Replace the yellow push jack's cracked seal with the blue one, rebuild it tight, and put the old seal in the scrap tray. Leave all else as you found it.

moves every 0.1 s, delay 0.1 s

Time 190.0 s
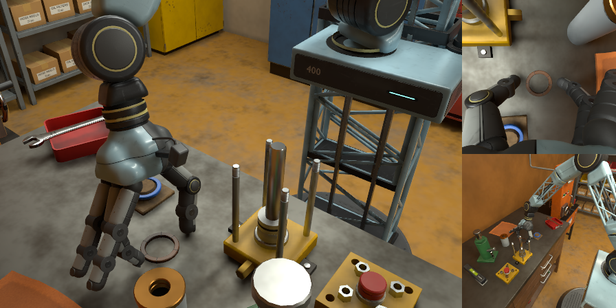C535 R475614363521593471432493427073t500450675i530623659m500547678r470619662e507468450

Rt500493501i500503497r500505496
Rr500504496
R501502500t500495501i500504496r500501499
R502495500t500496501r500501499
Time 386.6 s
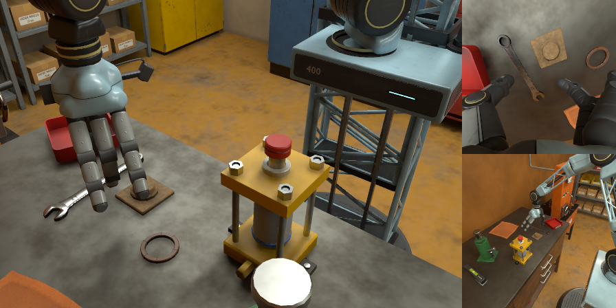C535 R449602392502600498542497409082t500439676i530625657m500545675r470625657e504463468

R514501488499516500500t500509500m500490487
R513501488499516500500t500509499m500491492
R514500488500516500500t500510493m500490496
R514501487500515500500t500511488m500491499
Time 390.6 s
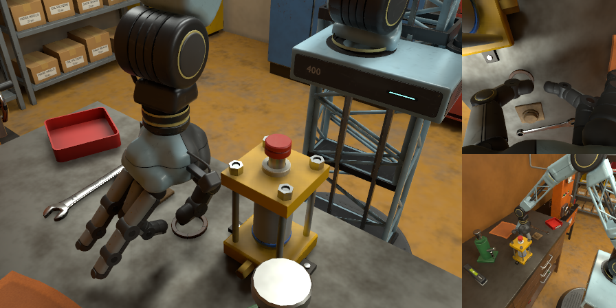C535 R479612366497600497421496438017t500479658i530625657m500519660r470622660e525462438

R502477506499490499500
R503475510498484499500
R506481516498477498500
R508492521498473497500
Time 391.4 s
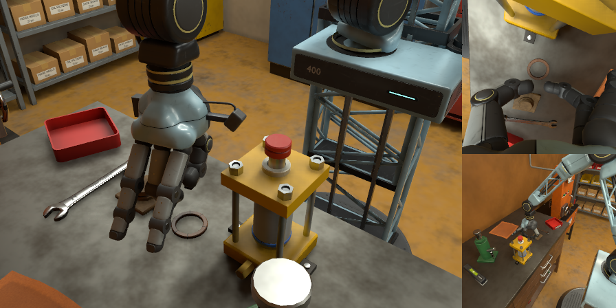C535 R483605377505600493465495407017t500479658i530625657m500519660r470622660e522456455

R503515507500487498500
R501511504500491498500
R501506502500495499500
R501503501
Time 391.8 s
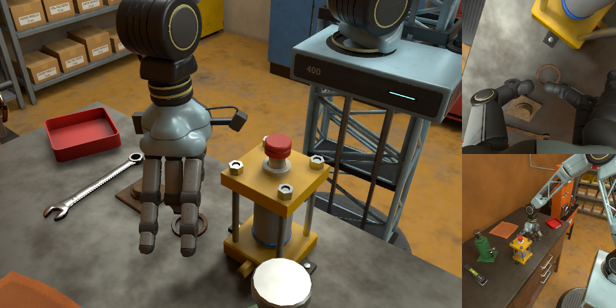C535 R485612381510599494485495401017t500479658i530625657m500519660r470622660e516459456

hold
R500501500500500500500
R500501500
hold
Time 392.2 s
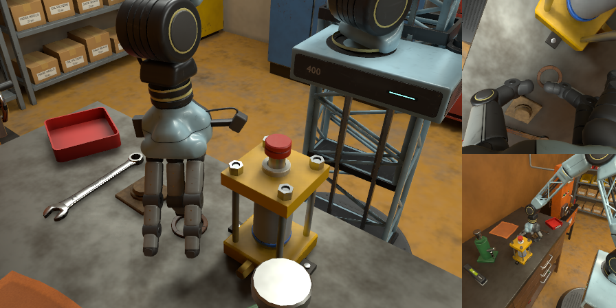C535 R485612381511599494487496401017t500479658i530625657m500519660r470622660e515460456

hold
R500507500
R500515500
R500517500
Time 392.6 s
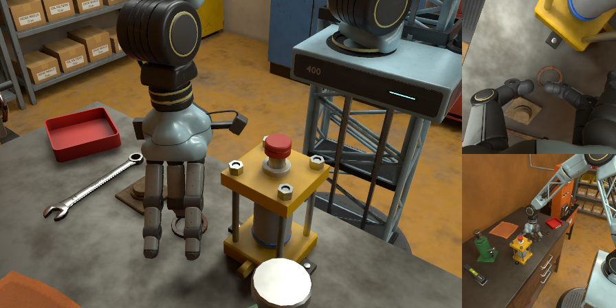C535 R485614381511599494487496401017t500479658i530625657m500519660r470622660e514460455

R500513500
R501509500
R500508500
R500506500
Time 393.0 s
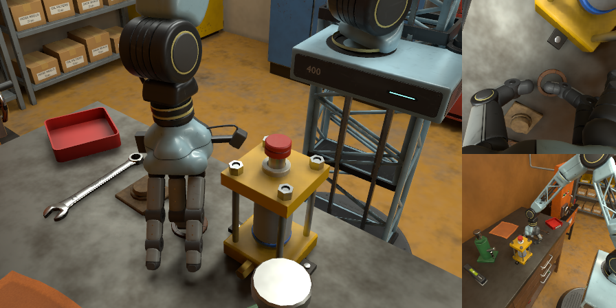C535 R485620381511599494487496401017t500479658i530625657m500519660r470622660e512463453

R500504500
R500504499
hold
Rt500502501m500497500r500503497
Rt500504501m500495500
hold
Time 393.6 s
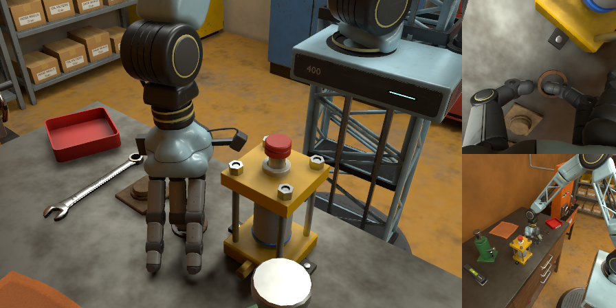C535 R485620381510599495487496401015t500480657i530625657m500518660r470622660e511463452

R500503500m500496500
Rt500502502m500496501
Rt500502502m500496501
Rt500503502m500496501
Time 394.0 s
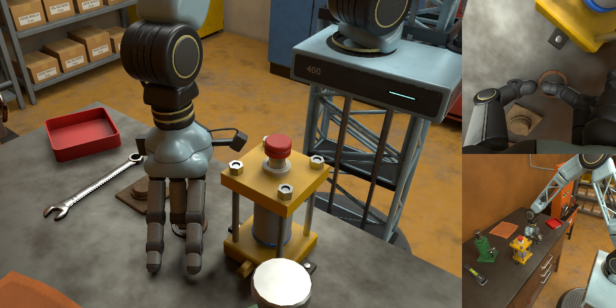C535 R485621381510599495487496401006t500484656i530625657m500512659r470621660e511464452

Rt500503501m500495500
Rt500499500i500499501m500499499r500503497
Rt500501499i500495505m500496497r500501499
Ri500493506r500497502
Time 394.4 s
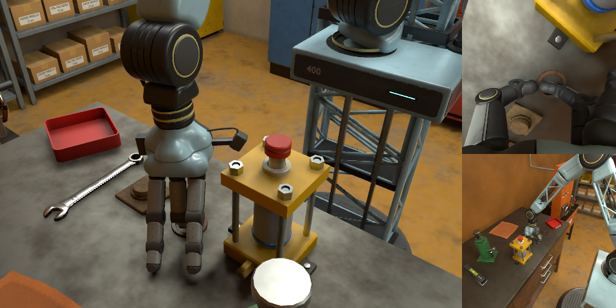C535 R485620381510599494487496401002t500485657i530624657m500510660r470621660e511463452

Ri500493506m500495498r500496503
Ri500492506r500496503
Ri500492506
R500502501i500493505m500496498r500497502
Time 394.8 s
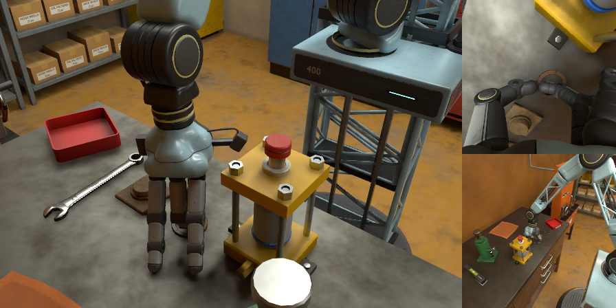C535 R485621381510599494488495401002t500485656i530617664m500510659r470616664e511463452

R500500501i500494504r500497502
R500497501
R500494501
R500491500t500503499i500496502m500495498r500499501
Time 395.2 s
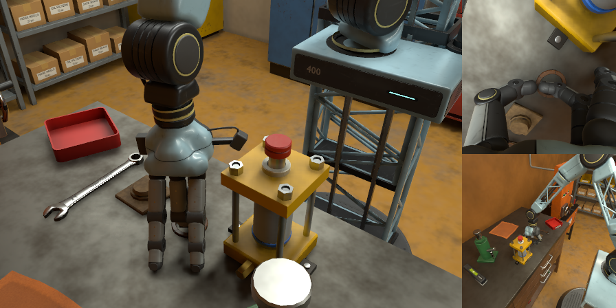C535 R485620381510599493488495401002t500485657i530609669m500509659r470613667e512463453

R500489499i500495503r500499500
R500488500i500495503m500497499r500502499
R500489500t500501500i500498501m500498499r500503498
R500492500i500502498r500501499
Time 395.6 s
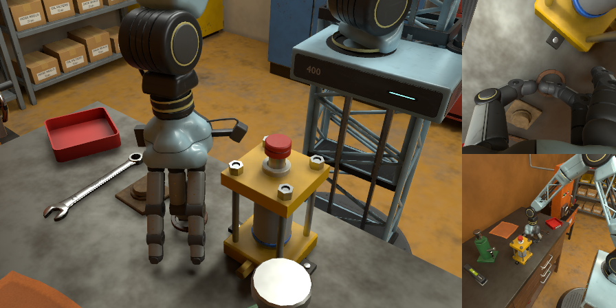C535 R485616381510599494487495401001t500485657i530604672m500509660r470610669e513461454

Ri500505497r500503498
Rt500502499i500505497r500503497
Ri500504498r500502498
Rr500502498
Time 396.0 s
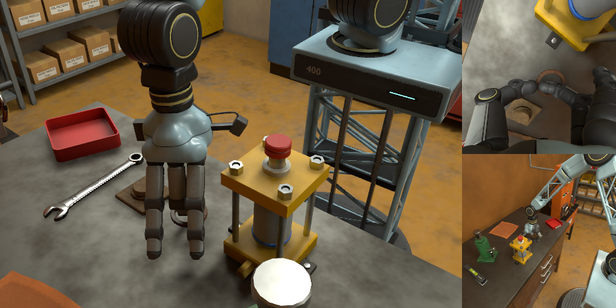C535 R485614381510599494487496401001t500485657i530607670m500509660r470614666e514460455

Ri500502499
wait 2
R494496505
R487493512500501501500
R477491521500502501500
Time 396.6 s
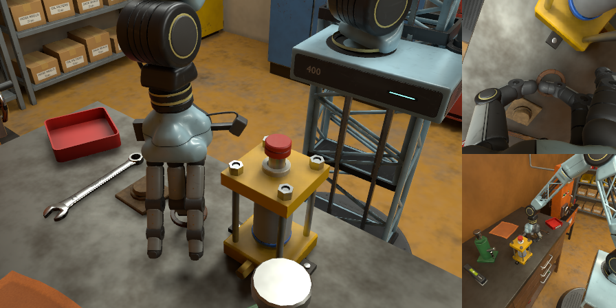C535 R484614382511599494487496401001t500485657i530610668m500509660r470611668e514460456

R470491528500503502500e496496520
R463492533500503502500
R460493537500503502500
R458495538501503502500
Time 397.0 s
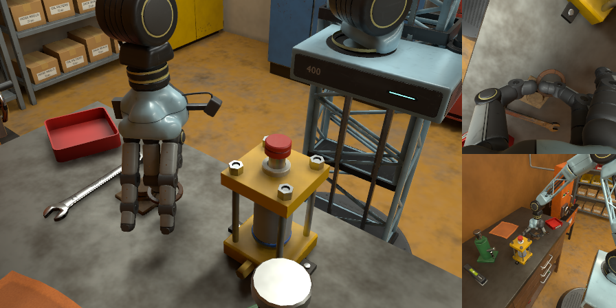C535 R473610392508599494484495401001t500485657i530610668m500509660r470611668e513458463

R457496538501503502500
R457497538501503502500
R458497538
R458497538501502502500
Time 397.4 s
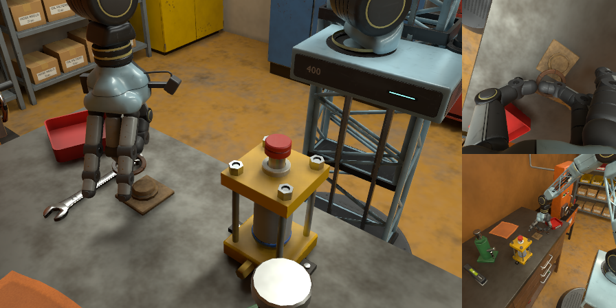C535 R455608407505600494480495402001t500485657i530610668m500509660r470611668e510459471

R458498538501503502500
R458499538501503502500
R459499537501503502500
R463498533501503503500
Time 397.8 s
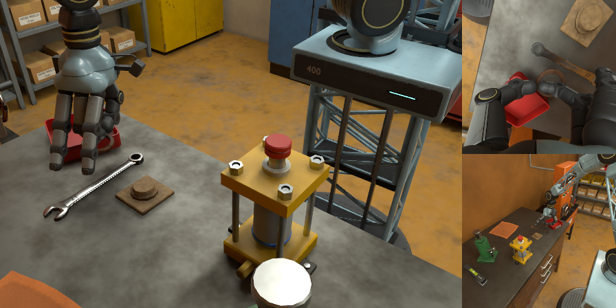C535 R438607423503600495477496403001t500485657i530610668m500509660r470611668e505461477

R469498528
R478499521500502502500
R485500514
R492500507501501501500
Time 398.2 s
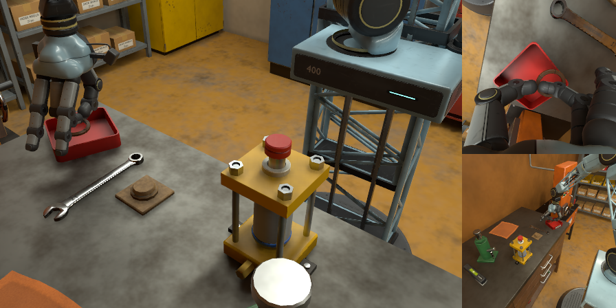C535 R425607435501600495474495404001t500485657i530610668m500509660r470611668e501463482

R496500503
hold
R500499500500500501500
R500499500
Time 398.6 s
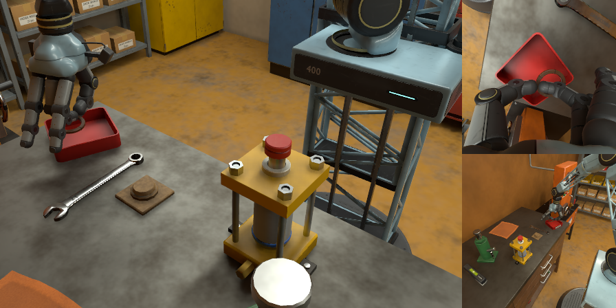C535 R422607437500600496473496404001t500485657i530610668m500509660r470611668e500464482

hold
hold
R500508500
R500516499
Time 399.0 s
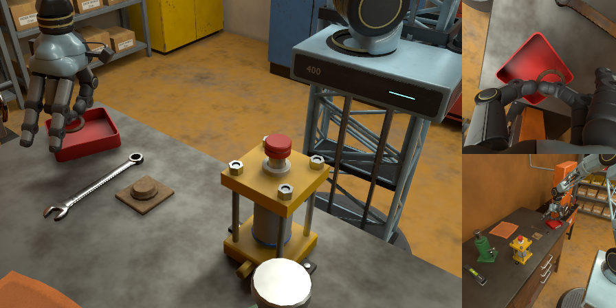C535 R422607437499600496473496404001t500485657i530610668m500509660r470611668e501463482

R500522499
R500522500
R501517501
R501512500
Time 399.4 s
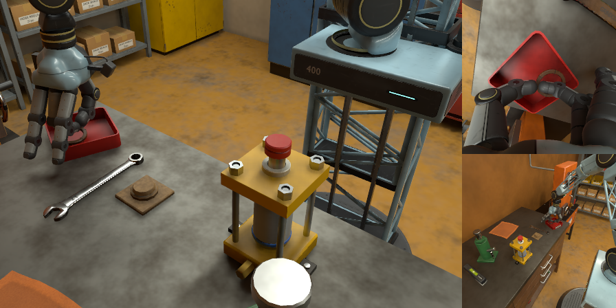C535 R422614436500600496473496404001t500485657i530610668m500509660r470611668e497467481

R500507500
R500504500
R500502500
hold
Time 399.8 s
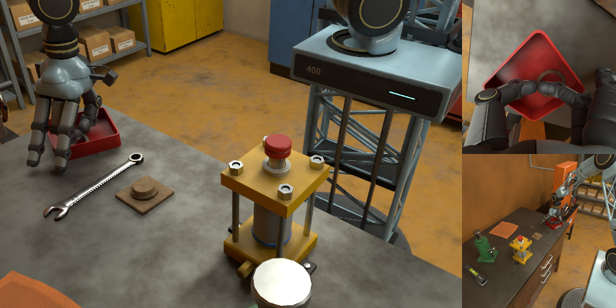C535 R422618437499600496473496404001t500485657i530610668m500509660r470611668e495468480

hold
hold
Rt500501500m500499500r500503498
Rt500499500m500499500r500501500
Rm500501500
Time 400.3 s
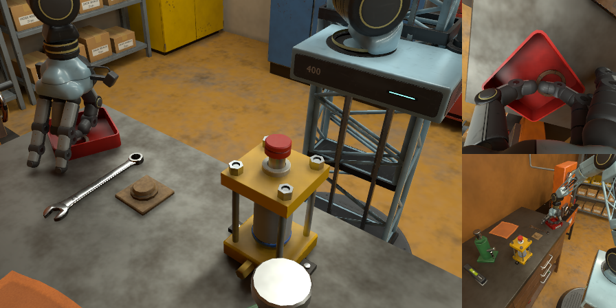C535 R422618437499600496473496404001t500485657i530610668m500509660r470611668e495468480

hold
Rt500497500i500504497m500505500r500504497
Rt500494500i500509493m500508500r500508494
Rt500495500i500511492r500510492
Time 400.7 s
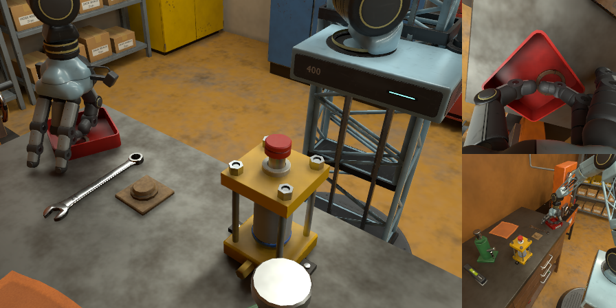C535 R422618436499600496473496404004t500484658i530611668m500511660r470612667e495468480

Rt500498500i500509493r500508493
Ri500506495r500506495
hold
Ri500502498r500502498
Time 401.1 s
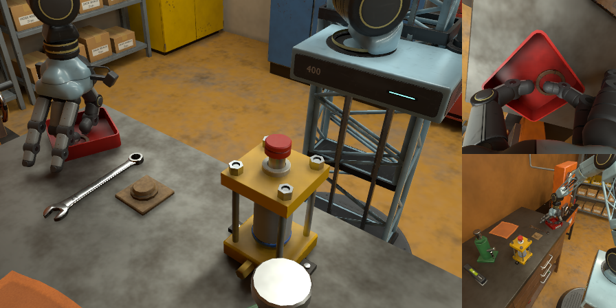C535 R422618436499600496473496404015t500480657i530622659m500517660r470622659e495468480

hold
R500496500r500501499
R500488500r500504496
R500481500
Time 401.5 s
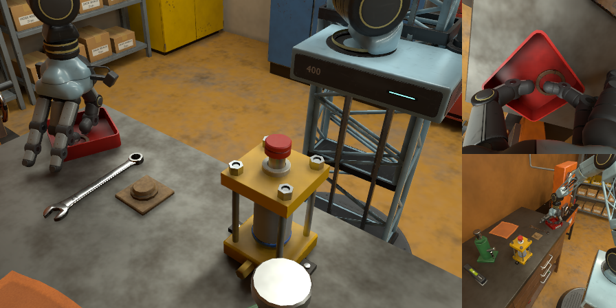C535 R422618436499600496473496404015t500480657i530624657m500518660r470621660e495468480

R501477500r500504497
R500475500t500497500m500504500e511491508
R500471500t500493500m500507500r500502498e513490508
R500465501t500490501m500510500
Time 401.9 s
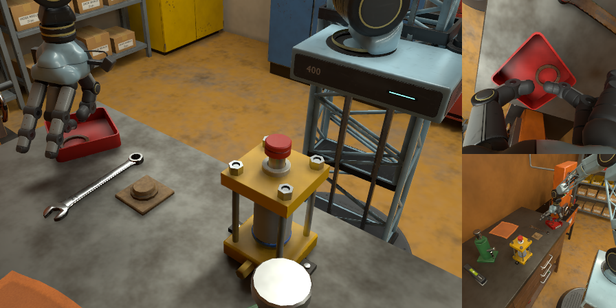C535 R422609436499600496473496404016t500480657i530624657m500518660r470624657e500464482

R501457500t500489501m500511500
R500454500t500488501m500511501
R500457500t500488506m500511506
R500466500t500487511m500512511
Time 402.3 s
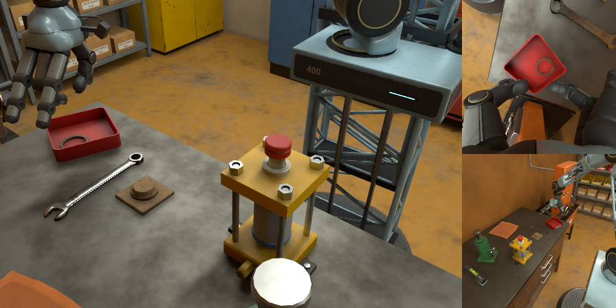C535 R422593436499600496473495404039t500468658i530624657m500531660r470625656e508458484

R500476500t500489514m500508512
R500485500t500493511m500507510
R500493500
R500497500
